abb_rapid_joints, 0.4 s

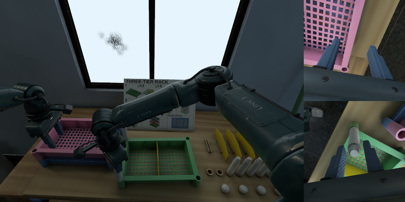R joints 87 16 -106 97 -96 74 -29, 414 -16 179, 0 0 -100, 93 36 0, 32. L joints 99 21 -124 64 -68 67 -77, 581 175 215, 0 0 -100, -92 39 0, 50. Torso joints 483. Base. Head -22 37. Camera 110 -32 666, 75 -29 -60, -37 -93 0
T_ROB_R: MoveAbsJ [86.5,16.2,-106.1,96.5,-95.7,73.6,-29.1], vmax, fine, tool0;
T_ROB_R: g_MoveTo 31.6;
T_ROB_L: MoveAbsJ [98.9,20.9,-123.7,63.9,-67.7,67.0,-76.8], vmax, fine, tool0;
T_ROB_L: g_MoveTo 50.4;
Set_torso [483.1];
Set_base [0.0,0.0,0.0];
Set_head [-21.5,36.7];

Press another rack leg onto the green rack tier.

T_ROB_R: MoveAbsJ [90.0,21.3,-104.2,102.6,-93.3,76.2,-29.0], vmax, fine, tool0;
T_ROB_R: g_MoveTo 39.6;
T_ROB_L: MoveAbsJ [98.8,20.9,-123.7,63.9,-67.7,67.0,-76.8], vmax, fine, tool0;
Set_base [-0.1,0.0,0.0];
